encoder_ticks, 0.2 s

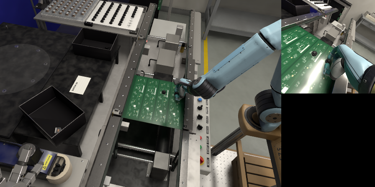R joints 1 10 15 138 113 -46 -24, 658 -88 89, 25 3 -97, 13 -99 1, 8, tips 18 31 106, 18 62 108, 7 45 63, -10 43 56, -22 42 51. Torso joints 522. Camera 765 599 867, 6 -64 -77, -98 -19 8
2054,2157,2214,3623,3334,1529,1773,8,18,31,106,18,62,108,7,45,63,-10,43,56,-22,42,51,522

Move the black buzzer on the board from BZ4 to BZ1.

2052,2160,2213,3626,3327,1529,1785,0,18,37,103,20,53,104,7,45,63,-11,42,57,-21,41,52,522
